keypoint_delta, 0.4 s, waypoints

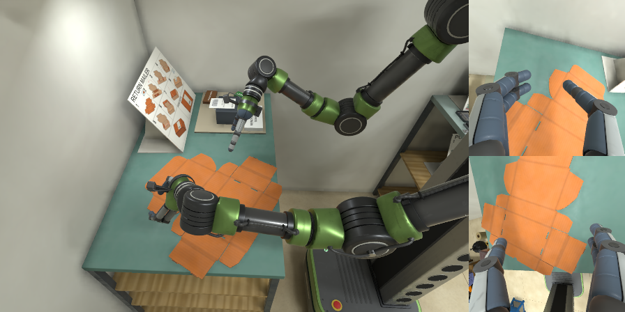R -11 610 667, -37 90 -22, 11 28 95, 126, tips 0 -75 146, 12 74 147, -12 74 147. L -221 621 411, -65 72 23, 8 -23 97, 50, tips 0 34 145, 12 -33 147, -12 -33 147. Base. Camera 1646, -1 73 69, 100 2 0

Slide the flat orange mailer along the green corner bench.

R501576496t500500500i500499500m500499500 L503576497500499503499502495t500500500i500500500m500500500 B500500500
